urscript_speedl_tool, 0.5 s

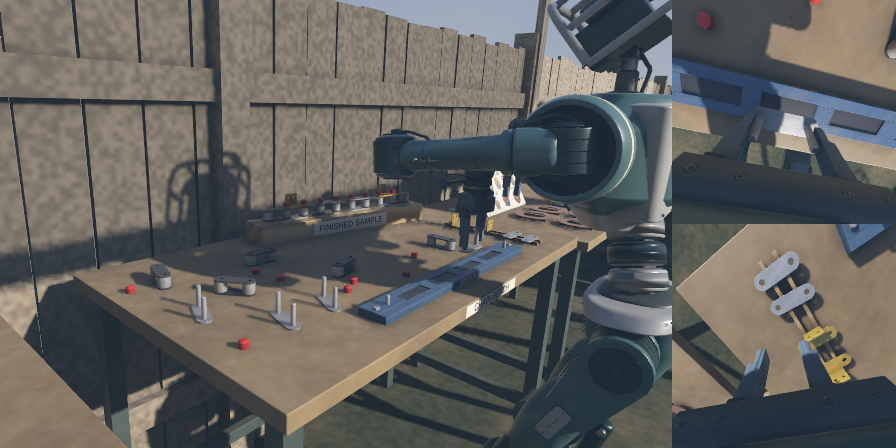R 581 276 1547, 1 100 0, -88 1 -47, 40. L 349 327 1158, 1 100 0, 66 -1 75, 72. Base. Camera 417, 1 25 97, 100 -3 0

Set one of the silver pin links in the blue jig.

speedl(in_tool([0.000, 0.000, 0.000, 0.00, 0.00, 0.00]), a=5) # right
rq_move(163) # right
speedl(in_tool([-0.009, 0.228, 0.033, 0.01, -0.01, 0.03]), a=5) # left
rq_move(111) # left
set_base([0.000, 0.000, 0.000])
